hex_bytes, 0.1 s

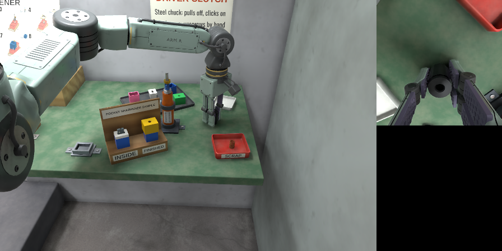R 86 507 769, 0 100 -1, -74 -1 -68, 29. Base. Camera 1290, 1 58 82, 100 -1 0

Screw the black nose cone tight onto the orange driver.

7F08187597FF8007C7D8C800800800
